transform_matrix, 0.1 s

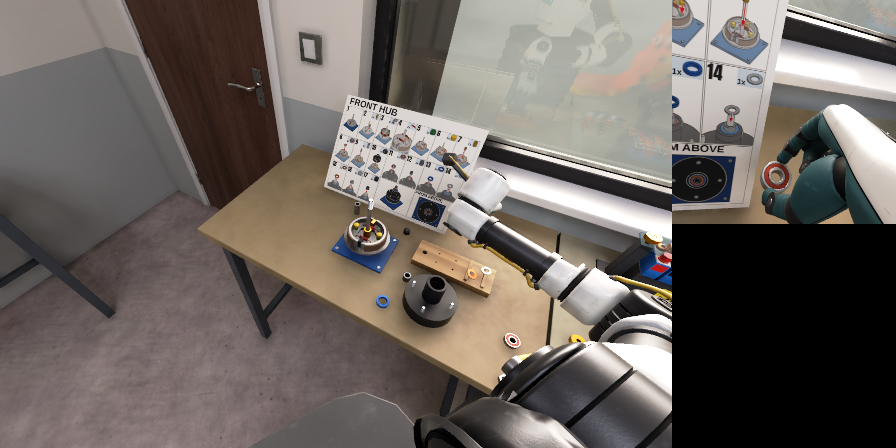R 418 -602 103, 31 1 -95, 14 -99 4, 17, tips 16 23 124, 15 65 125, 7 44 67, -10 41 60, -21 40 54. Base. Head -27 46. Camera 67 -43 653, 61 -31 -73, -45 -89 0
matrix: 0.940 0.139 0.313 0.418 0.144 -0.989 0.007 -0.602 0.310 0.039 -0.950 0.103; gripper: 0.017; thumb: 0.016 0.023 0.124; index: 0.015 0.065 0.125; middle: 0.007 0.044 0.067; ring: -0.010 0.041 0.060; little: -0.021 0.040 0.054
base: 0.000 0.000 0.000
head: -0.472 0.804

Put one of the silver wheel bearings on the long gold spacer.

matrix: 0.897 0.326 0.298 0.440 0.320 -0.945 0.070 -0.563 0.305 0.032 -0.952 0.136; gripper: 0.002; thumb: 0.016 0.029 0.123; index: 0.016 0.060 0.124; middle: 0.007 0.044 0.066; ring: -0.010 0.042 0.059; little: -0.021 0.041 0.053
